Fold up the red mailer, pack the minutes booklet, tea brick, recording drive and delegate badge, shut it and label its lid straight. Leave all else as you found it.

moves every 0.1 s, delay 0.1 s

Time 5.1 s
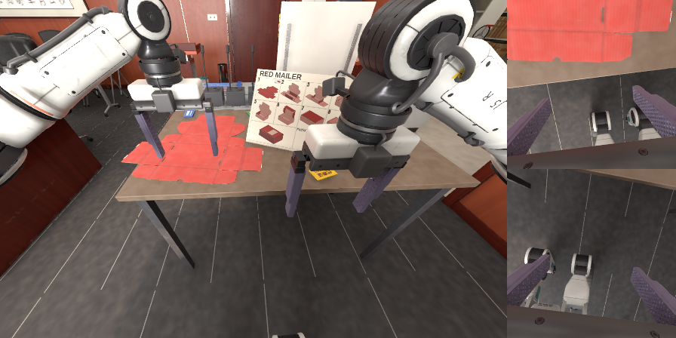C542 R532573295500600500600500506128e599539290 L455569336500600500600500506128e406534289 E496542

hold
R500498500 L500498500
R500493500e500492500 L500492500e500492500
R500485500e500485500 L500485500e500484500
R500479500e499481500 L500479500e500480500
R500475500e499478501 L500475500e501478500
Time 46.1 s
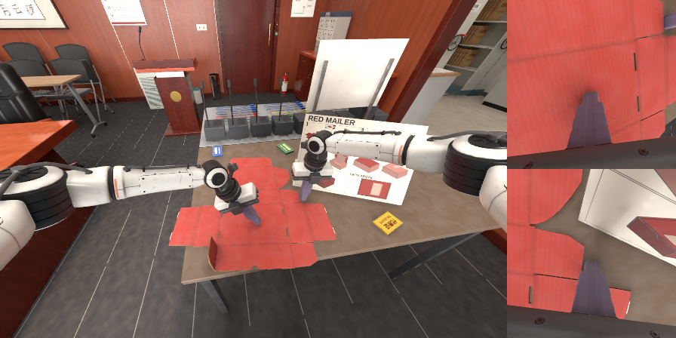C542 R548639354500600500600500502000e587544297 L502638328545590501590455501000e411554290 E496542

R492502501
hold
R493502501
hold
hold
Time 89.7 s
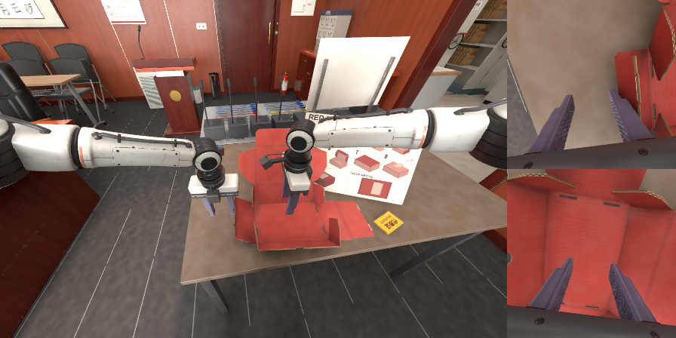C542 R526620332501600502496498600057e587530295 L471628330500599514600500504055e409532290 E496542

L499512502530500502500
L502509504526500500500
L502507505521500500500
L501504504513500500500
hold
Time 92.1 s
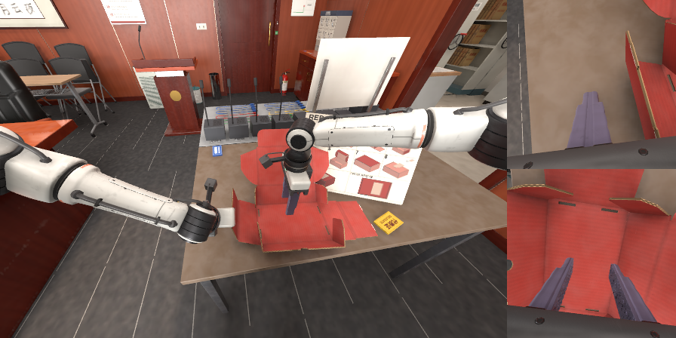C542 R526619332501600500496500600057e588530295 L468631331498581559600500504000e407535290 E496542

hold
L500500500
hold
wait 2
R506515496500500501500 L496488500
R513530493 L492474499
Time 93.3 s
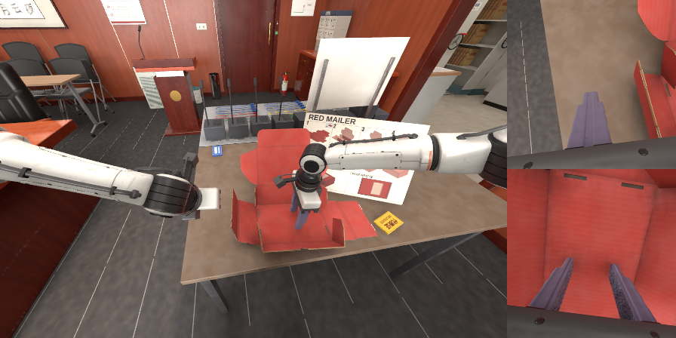C542 R535636327499600499496501600057e594538292 L458612330500586552600498503000e393519279 E496542

R501508500 L460484492474503487500e460525466
R497507500 L463487492474503488500e475527479
R491507500 L468489494477503489500e489515490
R481507500e483502509 L478493496485502492500
R472507500 L490497498493501497500
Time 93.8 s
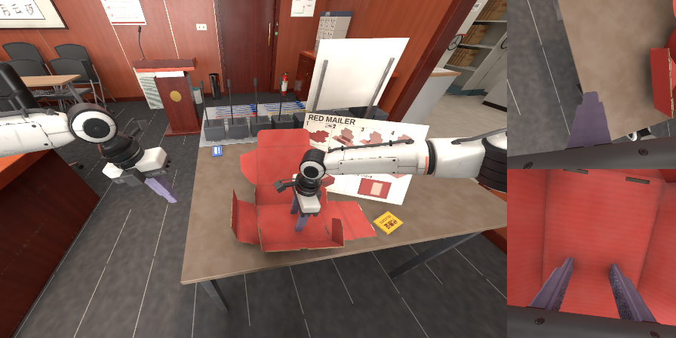C542 R535638328500600500496500600057e594540293 L437602326523597507597477504000e375527264 E496542

R467507498 L497500500
R466508498
R466508499
R501500501500500500500 L501500500500500500500
hold
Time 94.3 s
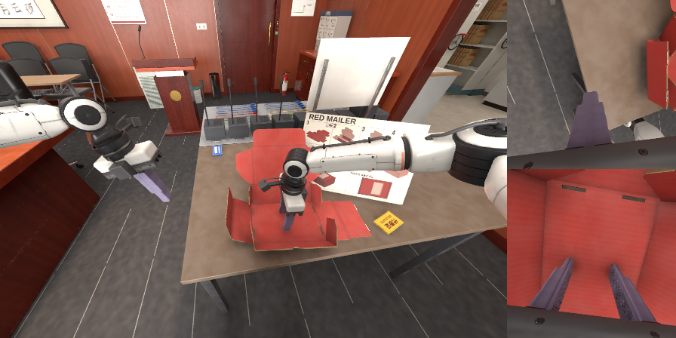C542 R525638328500600500496500600057e586539297 L435601325526597501597474505000e375527264 E496542

hold
hold
hold
R493497501500500500533
R485492501
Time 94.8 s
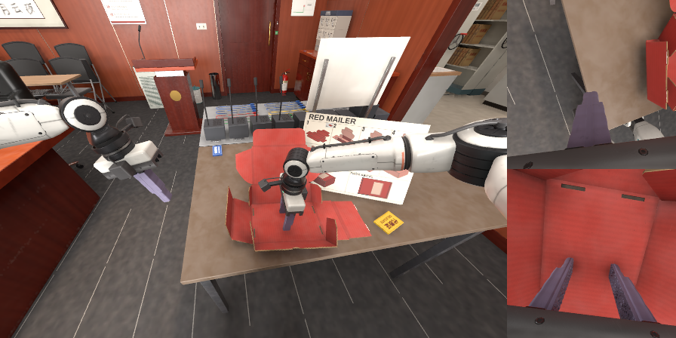C542 R525637328500600500496500600057e586539297 L435601325526597501596474505000e374527263 E496542

R474490501
R465491501
R461495500
R461498499e467501507
R466499498e470500505
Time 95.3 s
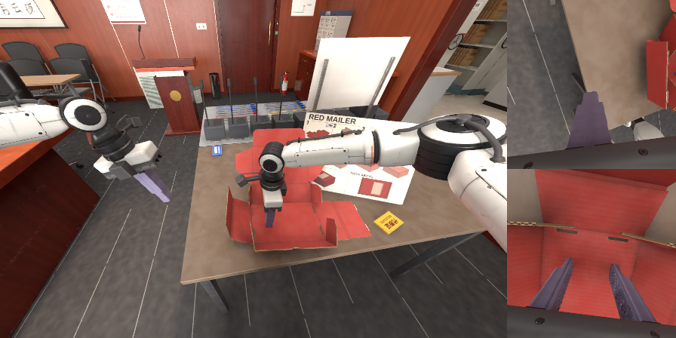C542 R508633328500600500496500600057e574540300 L435601325526597501597474505000e375527263 E496542

R471500499e475501503
R473500499
R474500499
R474500499
R475500500
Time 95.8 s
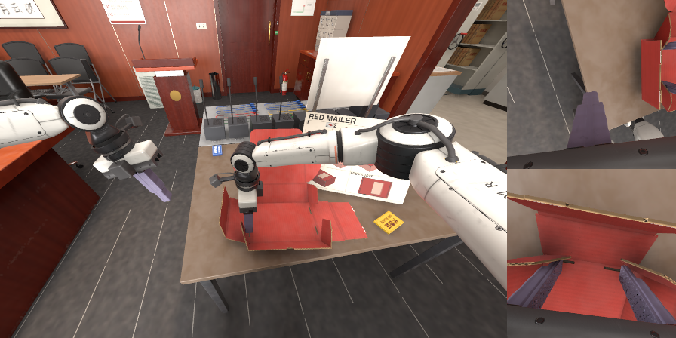C542 R492633328500600500496500600090e559540302 L435601325526597501597474505000e375527263 E496542

R475500500
R475500499
R474500499
R474500499e474502496
R475500499e474501495
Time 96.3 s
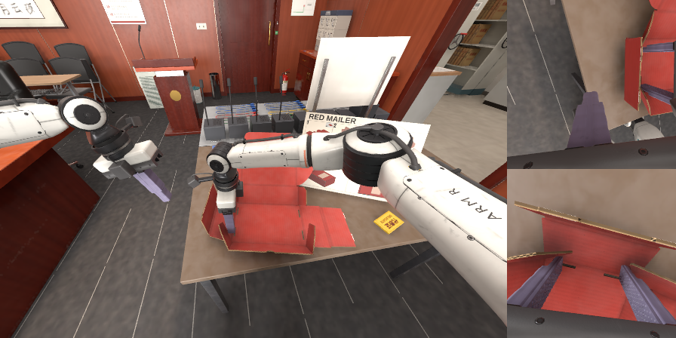C542 R477633328500600500496500600090e545543302 L435601325526597501597474505000e375527263 E496542

R476500500
R481500500
R487500500
R493500500
hold
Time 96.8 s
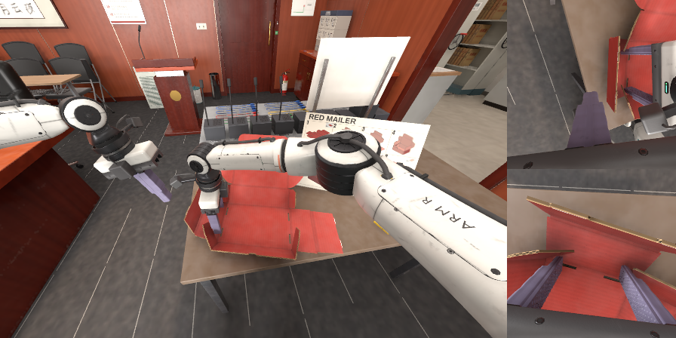C542 R467633328500600500496500600090e534545299 L435601325526597501597474505000e375527263 E496542

hold
hold
R509497500500503500492
R519494499500506500500
R531489498500509500500 L500500500
R540484497500510500500e543481509 L501500500
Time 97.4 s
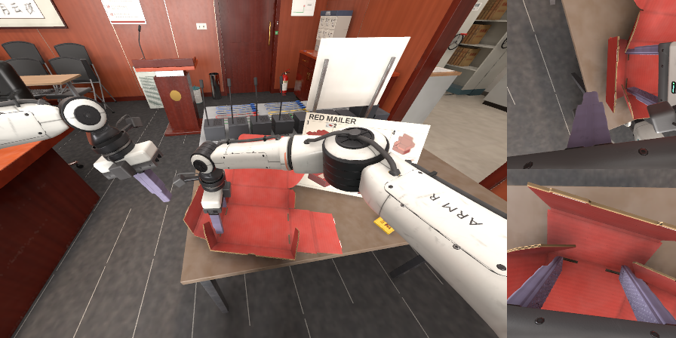C542 R471632327500600500500500600086e538544300 L435601325526597501596474505000e375527263 E496542

R543479496499508500500e546477505 L509500500500501499500
R542475496499505500500e543478502 L520500500500502498500
R542473496 L534500501500503497500
R542472495 L545499501500504495500
R541476491 L550500500499505495500
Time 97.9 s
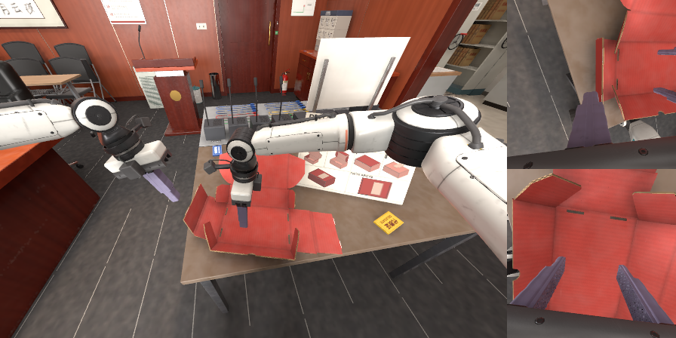C542 R494620325499600501512499599082e563533302 L444601325529596500596471502000e378527267 E496542

R539479488 L551499502500504495500e522500522
R539486480e538486487 L550500501500504495500e522500521
R538492473 L550499501500504494500e523502520
R537496470500500499500 L550499501500504494500e524503519
R535498471 L547500501501504495500e525504518
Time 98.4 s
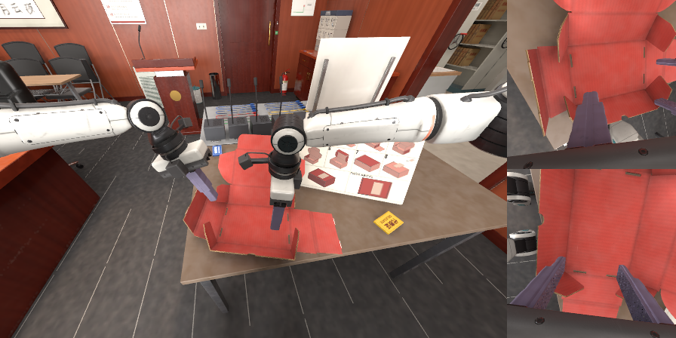C542 R515610316499600501512499599082e586525295 L472601325538593496592462494000e390528279 E496542

R528498477 L537500500501503496500e519505513
R519499485 L525499501500502496500e514503509
R509500492 L512499501e506502504
L503500500
hold
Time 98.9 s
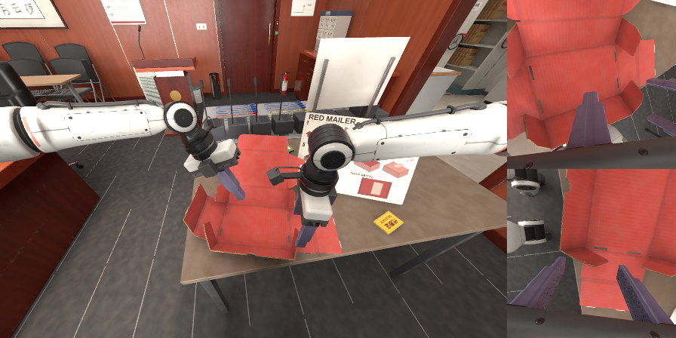C542 R528609305500600501512499599082e599524288 L489601326544590494589456489000e400530286 E496542

hold
R493501511
R484502524 L498501502
R477505533 L490504510501500503500
R475510537499499500500 L480507519501500506500
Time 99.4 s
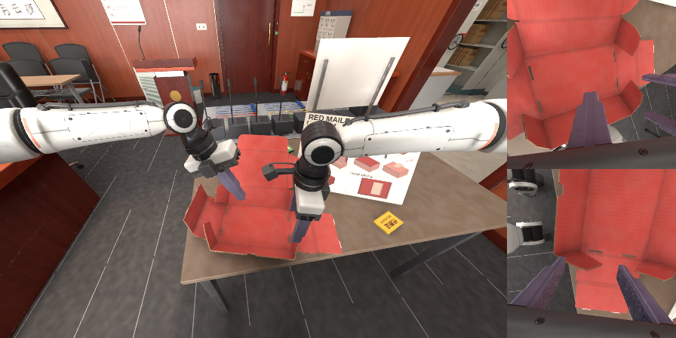C542 R525610310500600501512499599082e595525291 L489601326544590494589456489000e399530286 E496542

R482524528 L471510528501500509500
R490539514e484519509 L464513534501500511500
R496548506e490522506 L463514536501500511500
R498548502e494525504 L464516537501500509500
R499538500e494519503 L469521535501500507500
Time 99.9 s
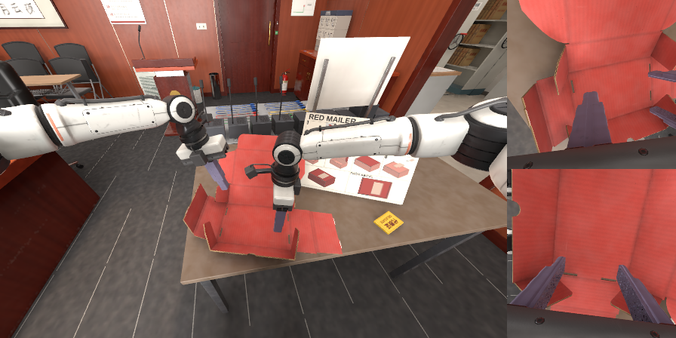C542 R517626322501600499511501599082e583534298 L473607342528596496595471489000e405531288 E496542

R500524500 L476525530501500505500
R500513500 L488528519
R500508500 L497528508
L502525503501499501500
L504519501
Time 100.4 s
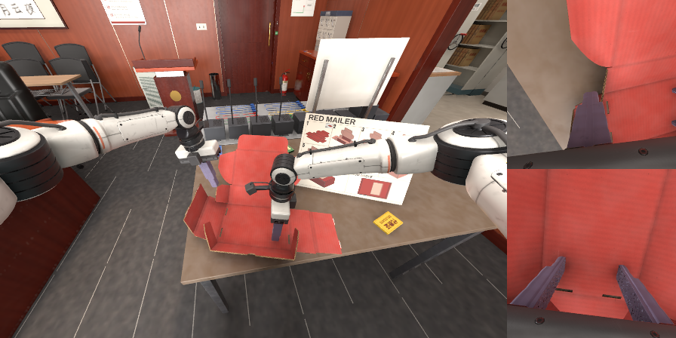C542 R516638323500600500511500599082e581541299 L462621355521598496597478488000e414540292 E496542

L508506495
L513494490e495490499
L518490488500500498500e495489498
L523492488500500496500e496495499
L527498491499500493500e499501500
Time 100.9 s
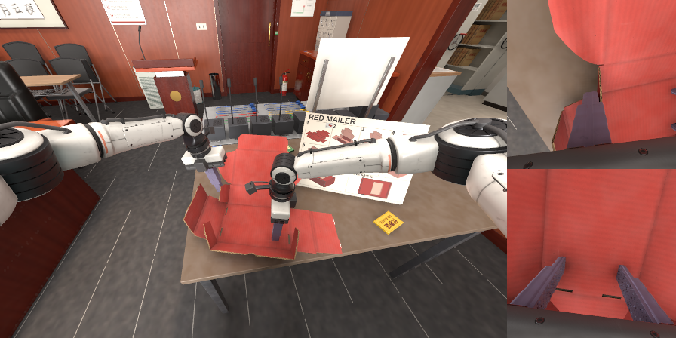C542 R516638323500600500511500599082e581540299 L468622351522598497597478489000e413539292 E496542

L529504495499500491500
L527511501499500491500
L523515505499500491500
L517515507499500492500
L510512508499500493500
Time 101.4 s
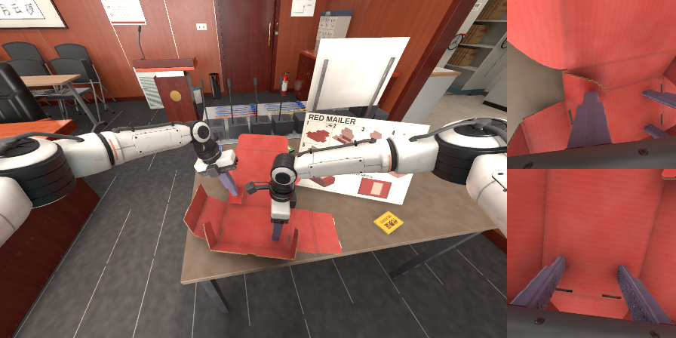C542 R516638323500600500511500599082e581540299 L482626349536593496593464489000e416545293 E496542

L505507505
L503502501
L506491490
L509480480
L504471480e478477494
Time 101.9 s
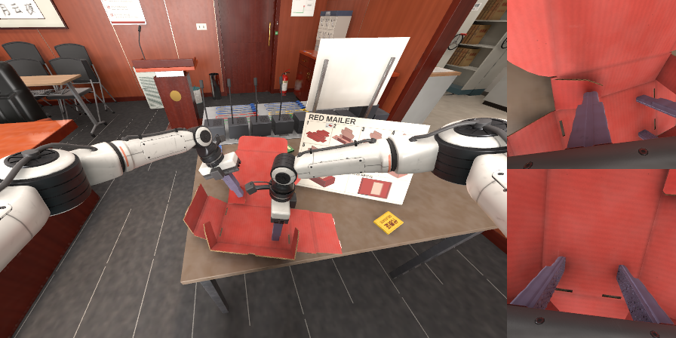C542 R516638323500600500511500599082e581540299 L487627349542591495590458490000e417548293 E496542

L497468484e480476494
L491477483499500502500
L486489478500501504500
L480494469500501506500
L475493462500500508500
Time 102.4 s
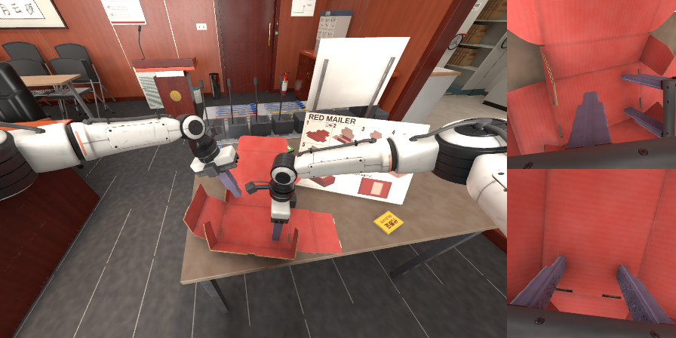C542 R516637323500600500511500599082e581540299 L484614338539592496591461489000e405537289 E496542

L472493459500500509500e475475483
L470494459500500509500e477477482
L467498463500500507500
L464504467499500505500
L466509472499500504500
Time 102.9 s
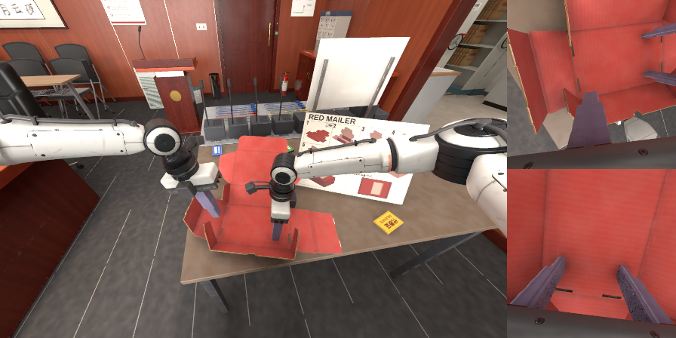C542 R516637323500600500511500599082e581540299 L468611316525597498596475489000e390526279 E496542

L472513478499501503500
L485520487
L497525495
L502522500e504506506
L503516502
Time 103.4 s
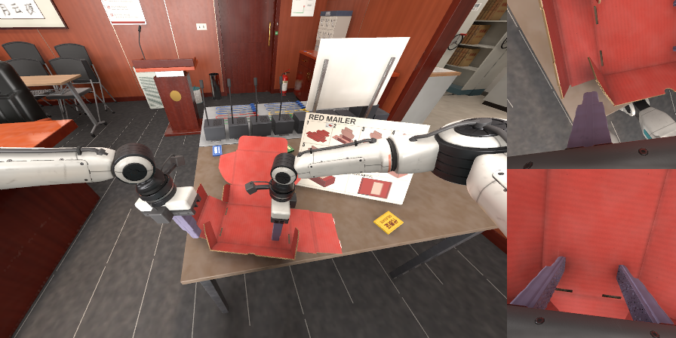C542 R516637323500600500511500599082e581540299 L457619306521598498597479488000e381530272 E496542

L508506505
L515497510
L522493512500500498500
L526495511500500496500
L527500506499500494500
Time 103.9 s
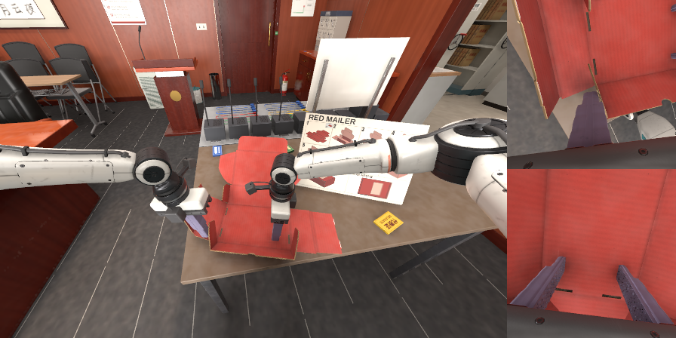C542 R516638323500600500511500599082e581540299 L463622309522598497597478488000e387531277 E496542

L528504500499500492500e508507507
L526508494500500491500
L521511488499500490500
L515511487499499491500
L509510488500500493500
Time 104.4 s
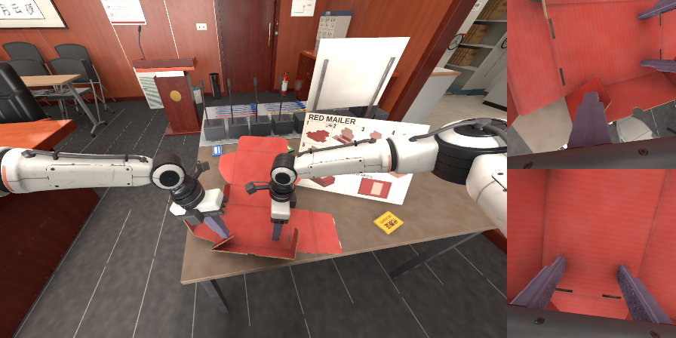C542 R516638323500600500511500599082e581540299 L477625308536593495593464489000e390536280 E496542

L504506492500500496500
L503501498
L508491509
L513480519
L509471520
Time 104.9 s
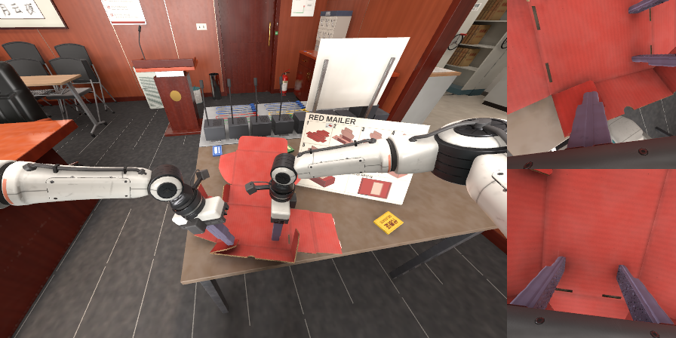C542 R516638323500600500511500599082e581540299 L481626306542591495590458489000e389538280 E496542

L502468516e504485502
L499479509e501490500
Le499496499
hold
hold
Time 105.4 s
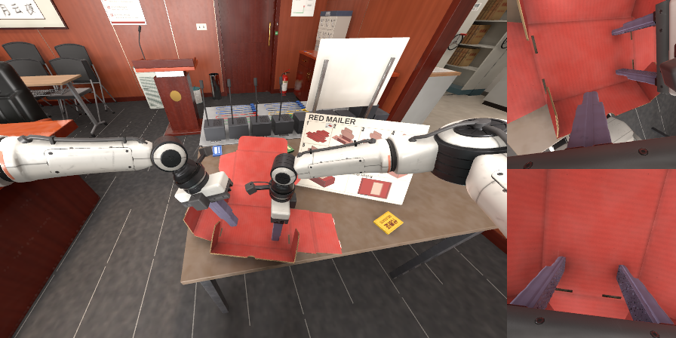C542 R516638323500600500511500599082e581540299 L483614312542591495590458489000e391533281 E496542

hold
hold
hold
hold
R500492499 L508507506
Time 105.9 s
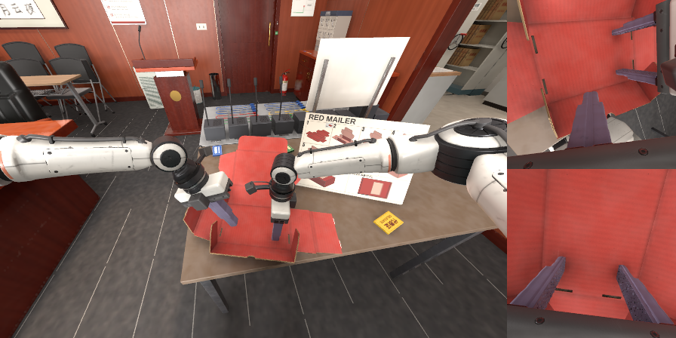C542 R516638323500600500511500599082e581540299 L483614312542591495590458489000e391533281 E496542

R500478497 L518516511
R502462494e509477496 L528523515500500499500
R504453488e515473493 L534527518
R507453483500500500500e516473491 L538528518500500498500
R512460478 L540526516500500495500
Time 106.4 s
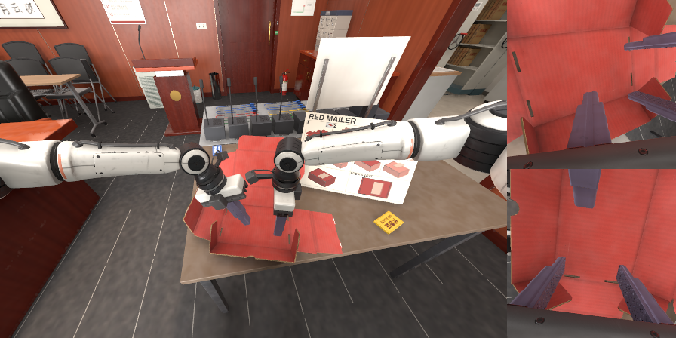C542 R517622319500600500511500599082e585532297 L495623319543590495590457490000e403539288 E496542

R520477470 L544517509499500490500
R525495466500500500500 L546509502499499486500e517527502
R520511473 L535508498500499487500e509523499
R511521485 L521511498500500491500e506519498
R505523494 L509514500e503515497
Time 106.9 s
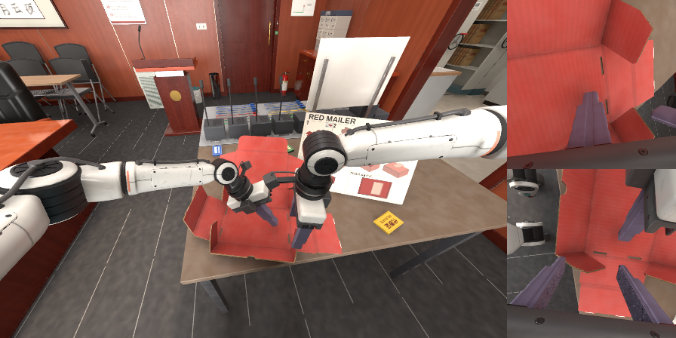C542 R526613305499600502511498599082e598526289 L517632322558581492581442491000e416554291 E496542

R502519499 L504515500e504512498
R501508506 L501513500e502508498
R501499511 L500513499
R501496517 L499513499500500500500
R501496521
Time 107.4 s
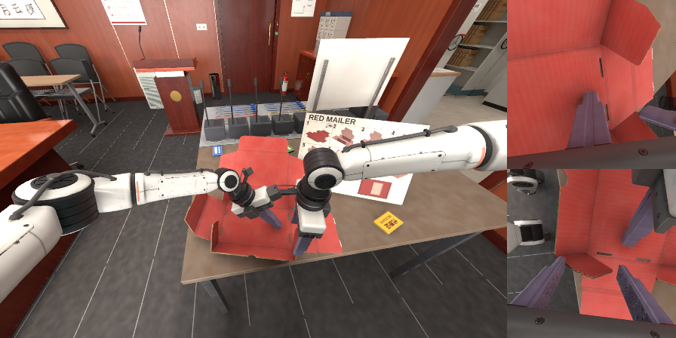C542 R528621306500600501512499599082e598530290 L520637322562578493578438491000e418559291 E496542

R501499521
R501502521
R501504520
R501506519
R501507517e495501503
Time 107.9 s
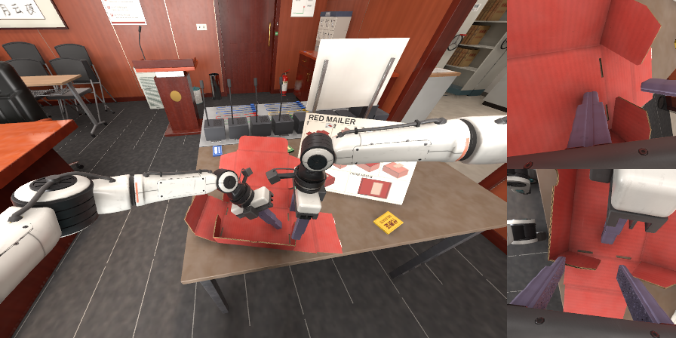C542 R529619316500600500511500599082e597530291 L520637323563578493577437490000e417560291 E496542

R501508514e494499503 L499511499
R500508511e497503502 L495506500500500504500
R500508510e497504502 L490500500500500506500
L482489501500500508500
L477478502500500509500
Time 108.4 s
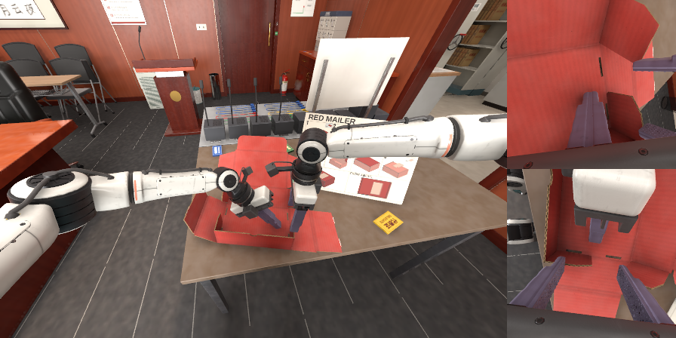C542 R528620321499600498511502599082e594531293 L518636322560580493579440490000e417557291 E496542

L482477502500500507500
L488485501500500505500
L494493501
L498498501
L500500501
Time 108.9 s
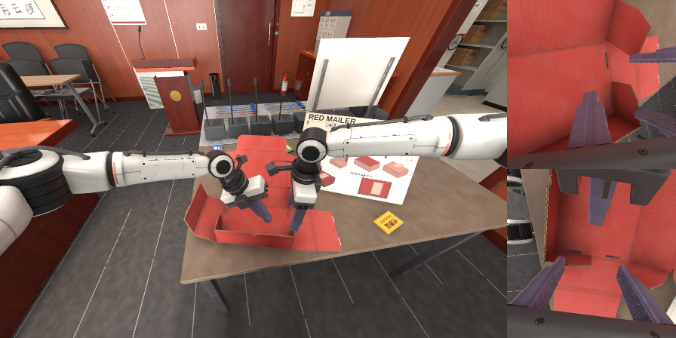C542 R529621322499600499511501599082e594531293 L510627323551586494585449490000e413547292 E496542

hold
hold
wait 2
L501501501
hold
hold
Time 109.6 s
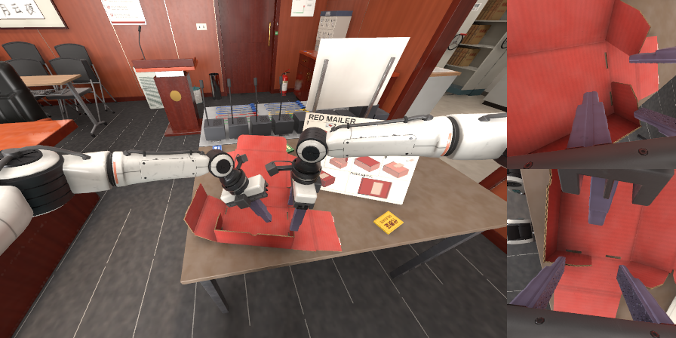C542 R529621322499600499511501599082e594531293 L510627323551586494585449490000e413547292 E496542

hold
L492491502500500502540e495489499
L483480504500500503540e490480498
L476471505501501504540
L475469505503504505540
L484477502507513503540
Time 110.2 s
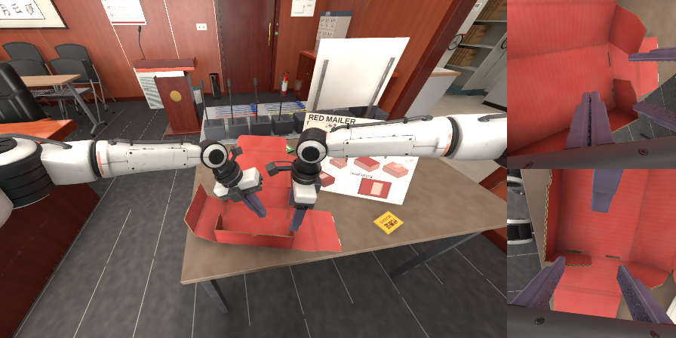C542 R529621322499600499511501599082e594531293 L504619324547588495587452489012e409541291 E496542

L495489497511524501540
L502496495514530500540
L504499495515533499540e500503500
L506500494516534498536e500504500
L506500494516534498500e500504500
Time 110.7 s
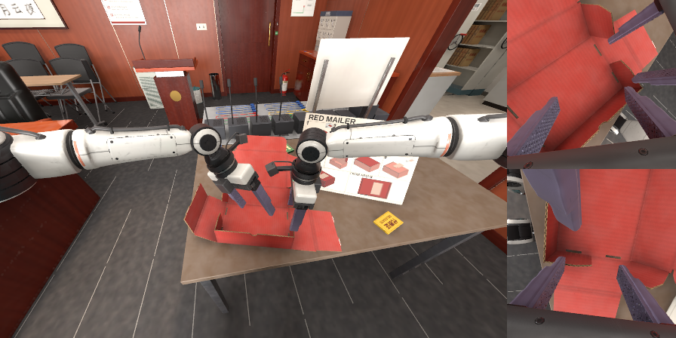C542 R529621322499600499511501599082e594531293 L500612323544590495572461442113e407538290 E496542

L505500494516533498500e499503500
L505499495516533497500e500503500
L505500494516534497500
L506502494515532498500
L511511497512525498500
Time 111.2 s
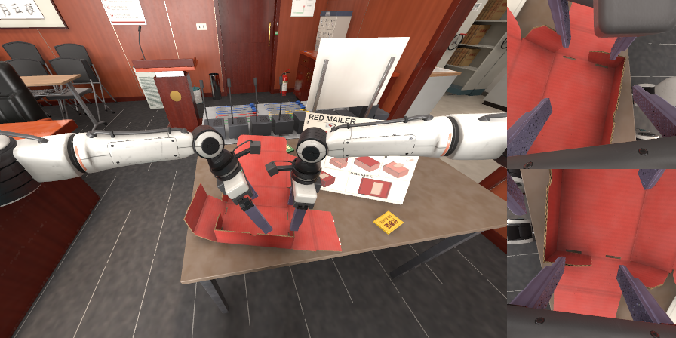C542 R529620322499600499511501599082e594531293 L503611319545589494517485403128e407540290 E496542

L516523499508517499500
L521535501504509500500
L524543503e526521506
L523541505e525520504
L519534505e522519502
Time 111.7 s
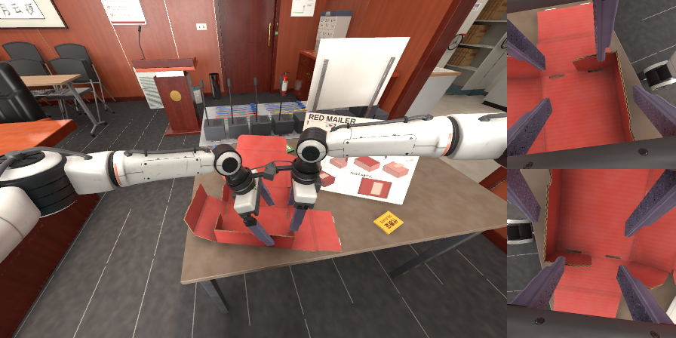C542 R529620322499600499511501599082e594531293 L513625318544589493488498401128e416550292 E496542

L512526504e514513500
L507519504
L504513502
R501506502 L502516500
R502498505502500500500 L502516500
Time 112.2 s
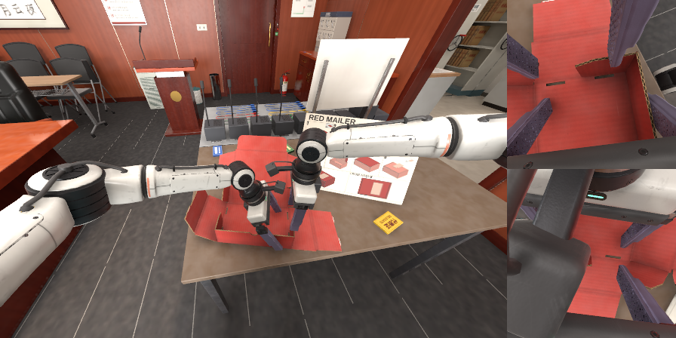C542 R529621323500600499511501599082e594531293 L519637320545589495489500401127e424556294 E496542

R502487507502499500500
R502474505
R501468504 L500515498496501501500
R502482515
R504501528499500500500
